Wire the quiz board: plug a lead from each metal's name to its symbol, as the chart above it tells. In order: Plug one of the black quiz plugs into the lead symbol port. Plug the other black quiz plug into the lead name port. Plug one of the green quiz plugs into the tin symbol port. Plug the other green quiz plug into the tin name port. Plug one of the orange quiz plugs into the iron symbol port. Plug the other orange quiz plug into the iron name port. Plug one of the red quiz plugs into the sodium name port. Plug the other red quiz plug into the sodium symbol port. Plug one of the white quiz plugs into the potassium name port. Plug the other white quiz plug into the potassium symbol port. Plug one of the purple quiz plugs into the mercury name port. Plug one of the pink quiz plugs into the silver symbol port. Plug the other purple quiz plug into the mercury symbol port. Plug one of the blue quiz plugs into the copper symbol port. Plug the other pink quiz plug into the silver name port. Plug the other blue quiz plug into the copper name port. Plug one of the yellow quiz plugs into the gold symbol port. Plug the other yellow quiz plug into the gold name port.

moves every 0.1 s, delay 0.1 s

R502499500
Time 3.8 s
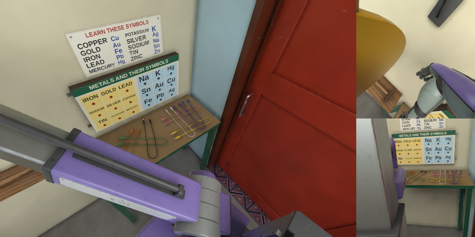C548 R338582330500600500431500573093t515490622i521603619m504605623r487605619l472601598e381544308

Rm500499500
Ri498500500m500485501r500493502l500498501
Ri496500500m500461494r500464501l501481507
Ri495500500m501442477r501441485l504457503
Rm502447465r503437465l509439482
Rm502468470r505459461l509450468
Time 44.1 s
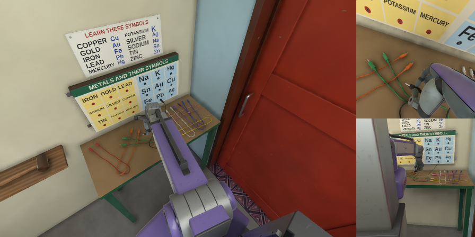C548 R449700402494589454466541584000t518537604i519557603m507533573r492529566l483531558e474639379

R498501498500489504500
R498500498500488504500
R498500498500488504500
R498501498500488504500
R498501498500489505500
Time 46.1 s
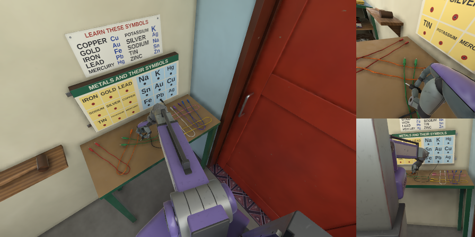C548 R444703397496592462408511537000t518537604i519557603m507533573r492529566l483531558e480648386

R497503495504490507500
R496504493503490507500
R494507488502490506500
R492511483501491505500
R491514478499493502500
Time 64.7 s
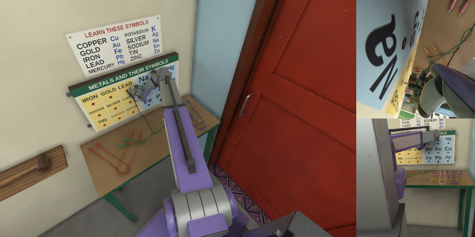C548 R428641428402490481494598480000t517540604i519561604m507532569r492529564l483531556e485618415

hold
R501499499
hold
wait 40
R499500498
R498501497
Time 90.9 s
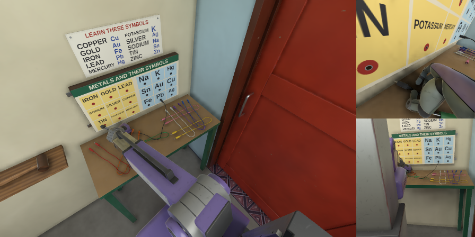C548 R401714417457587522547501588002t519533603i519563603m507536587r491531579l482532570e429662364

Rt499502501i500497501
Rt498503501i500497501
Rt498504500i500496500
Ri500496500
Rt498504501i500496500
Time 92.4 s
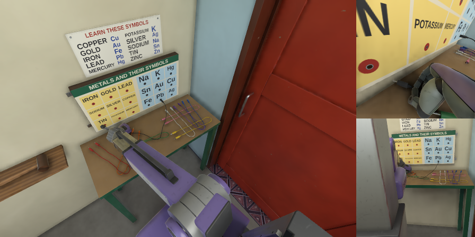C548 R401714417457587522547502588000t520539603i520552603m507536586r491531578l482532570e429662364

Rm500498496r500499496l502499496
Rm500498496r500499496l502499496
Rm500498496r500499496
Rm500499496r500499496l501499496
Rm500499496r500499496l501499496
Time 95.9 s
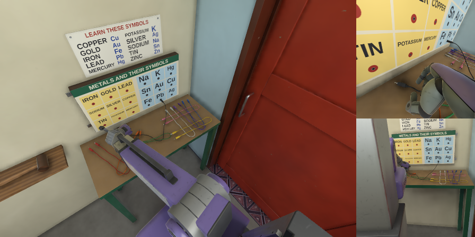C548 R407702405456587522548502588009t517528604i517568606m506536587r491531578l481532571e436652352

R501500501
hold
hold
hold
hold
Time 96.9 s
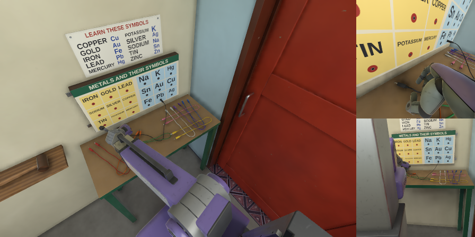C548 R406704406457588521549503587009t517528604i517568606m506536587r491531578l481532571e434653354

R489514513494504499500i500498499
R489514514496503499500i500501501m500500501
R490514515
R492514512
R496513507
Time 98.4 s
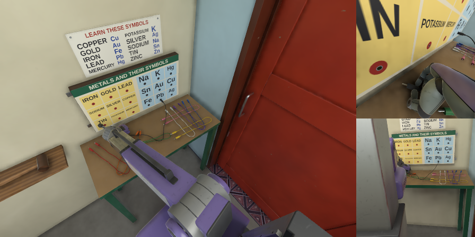C548 R400714414460590518553507585000t519534603i519559602m506536587r491531578l482532570e425660364

Rt499504499i500498500m500500498r500499499l501500499
Rt500507497i501495498m500498496r500499496l501499497
Rt499509496i501492497m500498496l502499496
Rm500498496r500499496
Rm500498496r500499496l502500496
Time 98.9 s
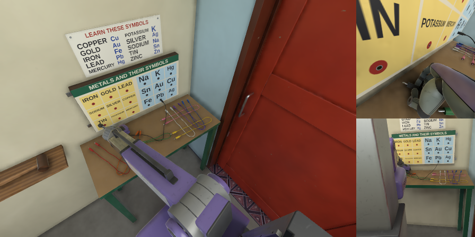C548 R400714414460590517553507585000t519536603i519557602m506535583r491531575l482531567e425660364

Rm500498496r500499496l502500496
Rt499508496m500499496r500499496
Rm500499496r500499496l501499496
Rm500499496r500499496l500499496
Rm500499496r500499496
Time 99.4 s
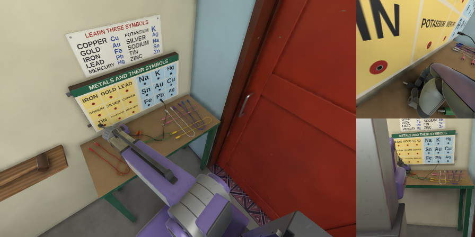C548 R400714414460590518553507585000t519537603i519557602m506532577r492529570l483530561e425660364

R500502501m500499496r500499496l500500498
R500499501m500500496r500500496l501501498
R500496500
R502492498
R505488493t500506496i501493496m500500497r500500497
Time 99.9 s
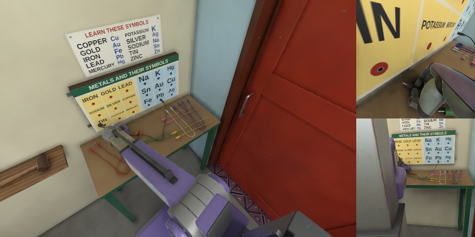C548 R400713414460590517553507585000t518537604i519558603m507532572r492528566l483531557e426659363

R509485489t500503498i501496498
R510485488t500502498i501497498m500500499r500501498
R510484489m500501501l500500501
R512480490498501501500m500501502l500500502
R515474489495503502500
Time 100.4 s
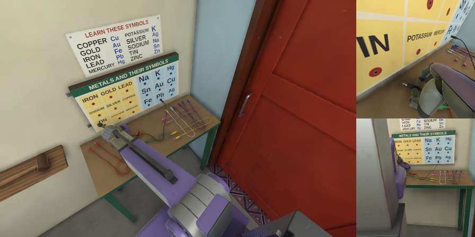C548 R404705409460590517553508584000t518537604i519558603m507533571r492529565l483531557e430652358

R517473490492505504500
R518473491491506505500t500503498i500496498
R518474493490506505500t500504497i500495497
R519473494489506506500t500503498i500496498m500500499l501500500
R521473495488506506500t500504497i501495497
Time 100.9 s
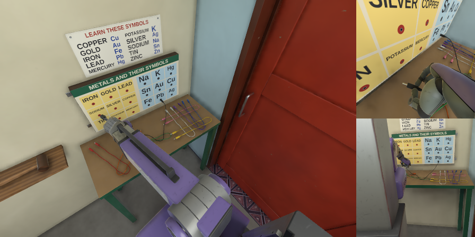C548 R412692404454588508559524577000t518537604i519558603m507533572r492529565l483531558e439638359

R522472495488507507500t500505497i501494497
R522471495489507507500t500506496i501493496m500500499r499500498
R522471496490506507500t501507496
R522471497490506507500t501508495i502492495
R523472498490506507500
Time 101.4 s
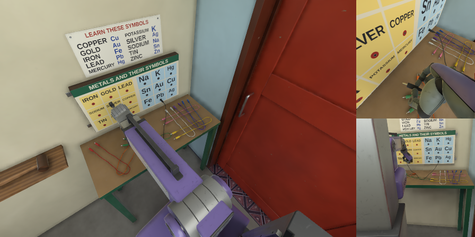C548 R422679402444583498563544564000t519537604i519558603m507533570r492529564l483531557e450624362

R523472498490506508500t501509495i502491495
R522472498490506508500
R522471499490506509500
R522472500490506509500
R521473502490505509500
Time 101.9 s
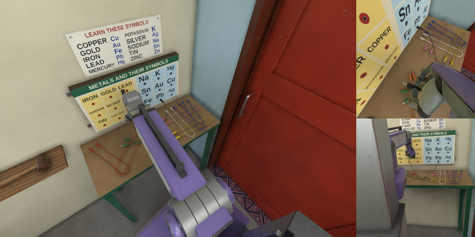C548 R432665401432573492562562549000t519536604i520557603m507533570r492529564l483531557e463613366

R519473504491506510500
R516474506491506510500
R513476508491506510500
R509476513492505509500
R506477518494504508500
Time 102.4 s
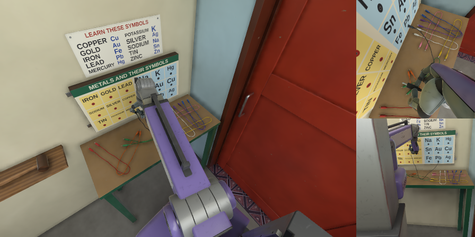C548 R439652404421560489554578532000t519537605i520557603m507533570r492529564l483531557e474604373

R500479524496503506500t501507495i500495498l501500500
R494483528t501506496i500496499
R488488531t501507496i500495498
R485491531t501508495i501494496
R484495527i501492495
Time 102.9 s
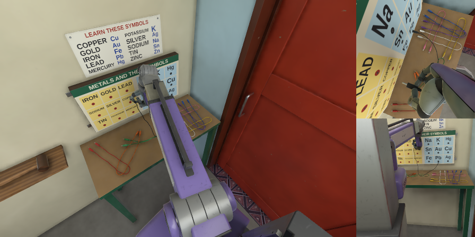C548 R436644417417555489551581528000t519537604i520557604m507533570r492529564l483531556e472599388

R486497523t501510494
R489499516
R493499512t500507496i500495498
R496499506t500504497i500497499
Rm500500501r500500499l501500502
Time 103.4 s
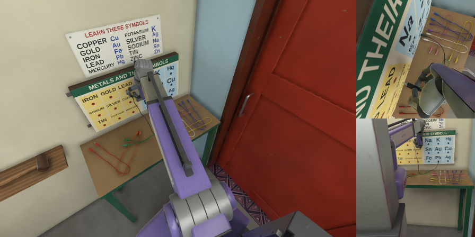C548 R431644425417555489551581528000t519537604i519557604m507533570r492529564l483531556e468598396

hold
Rm500500502
hold
R500499502t501506496i501494496
R497499506501498501500i501493496m500500499
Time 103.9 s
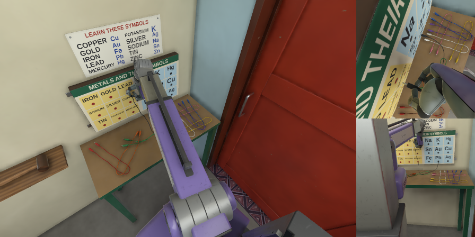C548 R430644425417555489551581528000t519537604i519558604m507533572r492529564l483530557e468598396

R495499509t501507496
R495499508m500500498l501500500
R497499505
R498499504
R498499503
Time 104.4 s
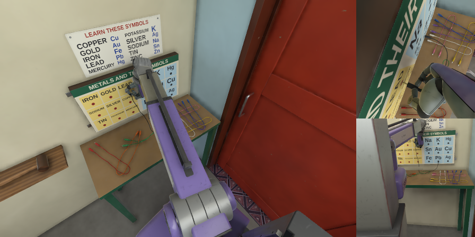C548 R428644428417555488550582530000t519537604i519557603m507533570r492529564l483530557e466598399

hold
hold
hold
hold
R500499500502502501500t501508495i502493496
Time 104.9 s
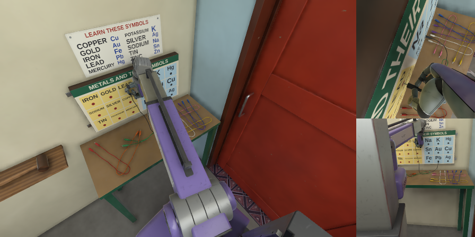C548 R428644429417555488550582530000t519537604i519557603m507533570r492529564l483530557e466598400

R500499501503504502500t501510494i502491495
R500500501503504502500
Rt501511494i501490494
R499500502t502513492i501489493
R497499503t502515490i502487491
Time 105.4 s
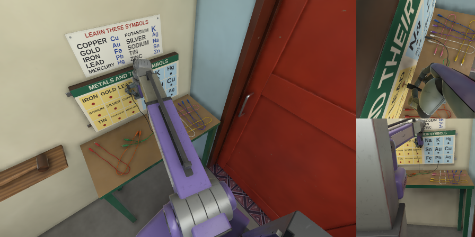C548 R428644430416553494549582531000t518537605i521556603m507533570r492529564l483530557e466599398

R496499504t503518488i502486490
R496499505t503519487i502485489
R496500506t504521485i504483488
R497500506t504522484i504483487
R496500506
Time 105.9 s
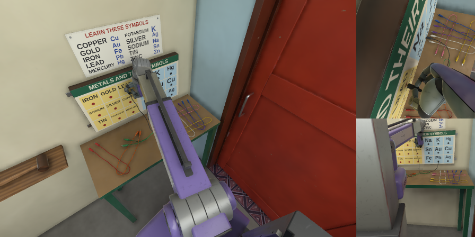C548 R427643431416553494549581531000t517537604i519556603m507533570r492529564l483530557e465599400

R495500507
R494500507
R493500508
hold
hold
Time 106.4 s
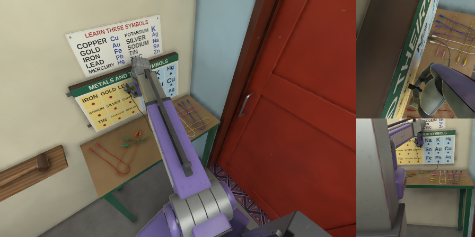C548 R428643430416553494550582530000t516538604i519557603m507533570r492529564l483530557e466599398

Rt505521485i505482485
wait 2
R499500501
R502499499t504516489i504485489
R502499498t501506497i501495497r500500499l500501500
Rt499500500i500501500r500500499l501500500
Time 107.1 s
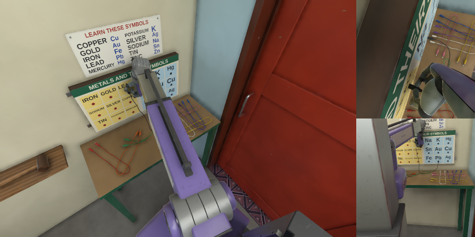C548 R426643432416553494549582531000t516537604i519556603m507533570r492529564l483531557e464598400

Rt499499499r500500501l500499500
Rt500499500i500501500r500500501l500499500
Rt500498499i500501500r499500500
Rt500496501i499503501r500500499
Rt501493500i499508501m500500504r500500503l500501504
Rt501495500i498508501m500501506r500501507l500501505
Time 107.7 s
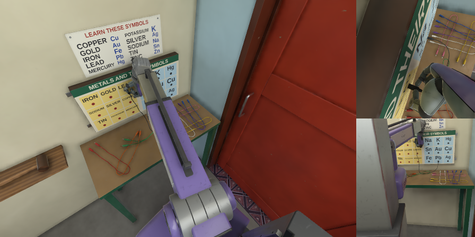C548 R426643432416553494549582530000t516533605i518561604m507533571r492529565l482530557e465598400

Ri499505501m500502511r499501506l500501510
R502499500t501500499i500501500m500501506l500501506
R507495501t501498500i500501500m500500507r499501503l500501504
R513492500m500501506r500501503l500501502
R520492489r500501503l500501502
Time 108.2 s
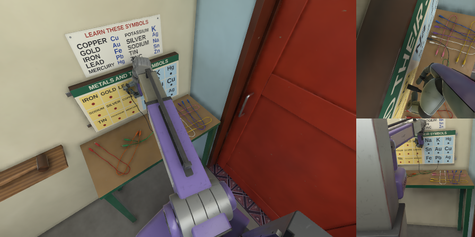C548 R428642432416553494549581531007t517529604i518567605m507534582r491530573l482531565e466597400

R524496475r500501503l500501502
R526498466m499501502r500501503l500501502
R526499464m499501502r500500503l500501504
R526500465
R524500467m500501501
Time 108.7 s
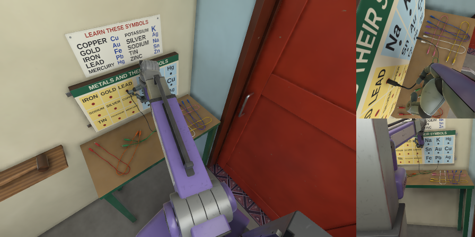C548 R440641418416553494549581531008t517528604i518567605m506535586r491531578l482533569e477597385

R516500477
hold
hold
hold
hold
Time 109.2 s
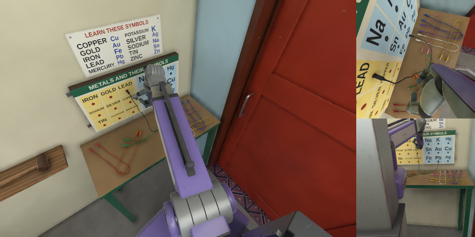C548 R444641412416553494549582531009t517528604i518567605m506536587r491531578l482533570e481597380

B496498500
B484494500
B470489500
B462486500
B464487500
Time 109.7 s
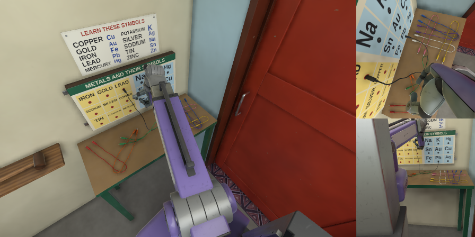C548 R455641407416553493549581531009t517528604i518567605m506536587r491531578l482533570e491598374

B476491500
hold
hold
hold
hold
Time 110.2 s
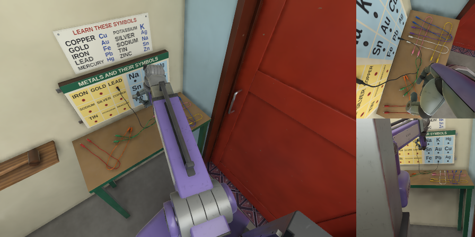C548 R440644408416553494549581530009t517528604i518567605m506536587r491531578l482533570e477600375

hold
R498503497501498499500t500499500i500501500
R495508495502496497500
R493511493503493495500
R492513492504490493500
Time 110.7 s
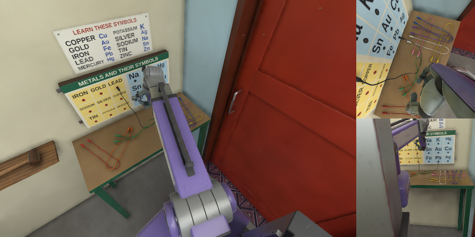C548 R439647406418556491551579534010t517527604i518568605m506536587r491531578l482533570e475602374

R491516491506487491500
R489519489508485490500
R487521487508484489500
R486522486508483489500
R485524486508483489500
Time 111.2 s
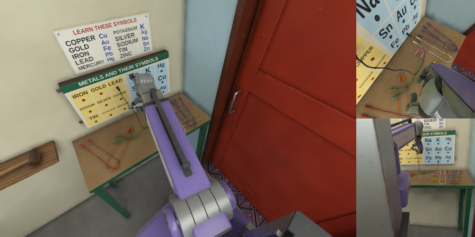C548 R434657400432571480551565556010t517527604i518568605m506536587r491531578l482533570e466607369

R484525486508483490500
R484526486508484490500
R483527485508484490500
R483527485508484490500
R483528486508483490500
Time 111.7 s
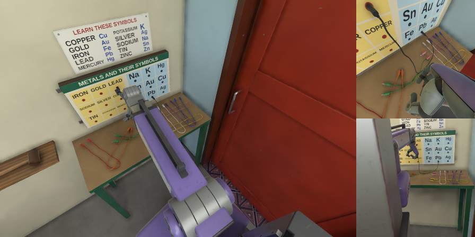C548 R426670393452584474543548576010t517527604i518568605m506536587r491531578l482533570e455617362

R483528486509483490500
R482529486510484491500
R482528486511484491500
R482528488511484492500
R482528489512484493500
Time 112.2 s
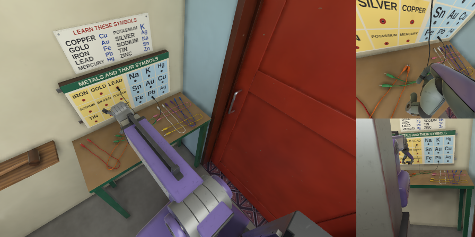C548 R418685388473594478525529592010t517527604i518568605m506536587r491531578l482533570e444628352

R482528490513484495500
R482527492514484497500
R483526494513485500500
R483526498512487503500
R484525501510489507500
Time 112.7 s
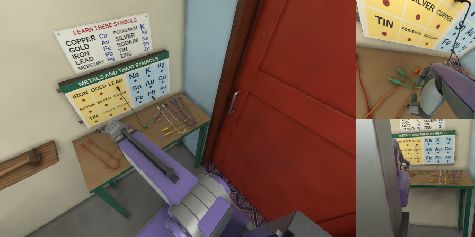C548 R417697385482598493500507600010t517527604i518568605m506536587r491531578l482533570e448641344

R487519504506494512500
R493512505502498514500
R497506505500500513500
R499504504500500510500
hold
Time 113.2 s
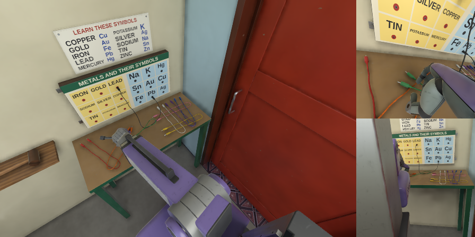C548 R405705387465594497495501600010t517527604i518568605m506536587r491531578l482533570e444651343

R500500501
hold
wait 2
R495505504498500502500t500501500i500499500
R489511509496500504500t500504499i500497499m500500499r500500498l501500500
R485516512495500506500t500502500i500499500m500501500r500500499l501500501
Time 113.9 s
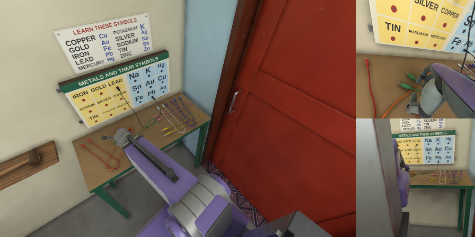C548 R403706388462592496495503600010t517528604i518568605m506536587r491531578l482533570e443653346

R485516512495500506500t500502499i500498499m500500499
R490515508t501504498i501495498m500499497r500499497l501499498
R497514503t500499500i500499500m500500501r499500500l500500501
R501514500i500501501
R501513500r500501501
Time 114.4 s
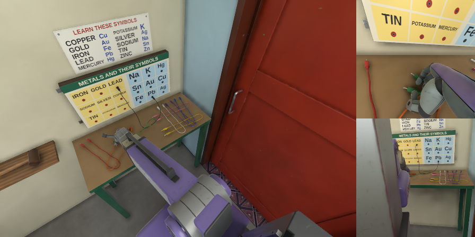C548 R398714391456589491495508600004t518531603i518564604m506536585r491531577l482532569e441660351

R500511500
R501508500
R501507499t500501500i499499501
Rt500505500i500497501
hold
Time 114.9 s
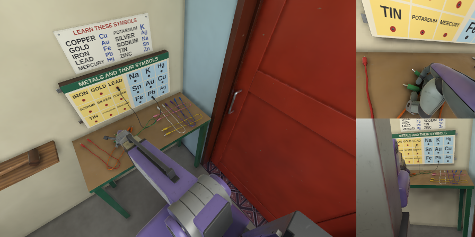C548 R403714392456589491493506600006t518529604i519564603m506536587r491532578l482532571e447659352

Rt500505500i500497501
Ri500497501
Ri500497501
Rt499504500i500497501
Rt499504500i500497500
